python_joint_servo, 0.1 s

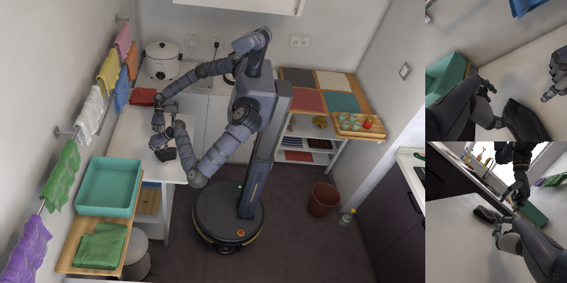R joints 48 33 -77 66 -51 55 82, 498 -76 29, -3 37 -93, -10 92 38, 0, tips 32 78 94, 29 110 121, 5 40 64, -10 38 59, -22 37 55. L joints 39 34 -69 114 13 -84 84, 486 88 101, 3 -12 -99, -98 -19 0, 40, tips 15 -8 125, 15 -83 126, 7 -44 74, -10 -40 66, -21 -39 59. Torso joints 848. Base. Camera 257 1202 1370, -4 -69 -73, -99 -4 9
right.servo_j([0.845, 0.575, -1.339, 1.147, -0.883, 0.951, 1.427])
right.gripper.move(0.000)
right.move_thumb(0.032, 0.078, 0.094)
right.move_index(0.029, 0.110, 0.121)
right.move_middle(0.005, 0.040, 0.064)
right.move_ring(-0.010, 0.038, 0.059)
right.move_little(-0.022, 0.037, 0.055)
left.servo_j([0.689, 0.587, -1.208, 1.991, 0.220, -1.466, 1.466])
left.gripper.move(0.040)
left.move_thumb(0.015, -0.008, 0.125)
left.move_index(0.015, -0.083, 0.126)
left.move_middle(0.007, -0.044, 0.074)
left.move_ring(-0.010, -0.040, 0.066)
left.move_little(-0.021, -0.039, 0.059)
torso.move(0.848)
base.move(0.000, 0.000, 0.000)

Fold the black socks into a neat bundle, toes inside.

left.servo_j([0.724, 0.541, -1.184, 1.907, 0.326, -1.487, 1.416])
left.gripper.move(0.035)
left.move_thumb(0.015, -0.010, 0.125)
left.move_index(0.015, -0.081, 0.126)
left.move_middle(0.006, -0.044, 0.073)
left.move_ring(-0.010, -0.040, 0.065)
left.move_little(-0.022, -0.039, 0.060)
